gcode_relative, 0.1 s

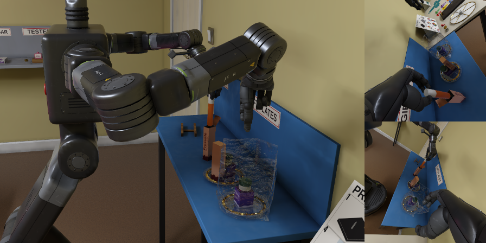R 383 -362 342, 0 0 -100, 34 94 0, 56, tips 15 11 125, 24 82 125, 6 82 126, -10 40 66, -22 39 59. L 451 147 264, 20 7 -98, -35 94 -1, 13, tips 16 -31 124, 24 -60 125, 6 -58 126, -10 -43 56, -22 -42 51. Base. Camera 33 -1186 648, 21 92 -33, 98 -22 1

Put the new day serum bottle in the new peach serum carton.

T1 G91 G1 X0.0 Y0.0 Z0.0 A0.0 B0.0 C0.0 S55.9
T2 G91 G1 X0.2 Y0.7 Z-10.6 A0.1 B-0.2 C0.0 S0.0
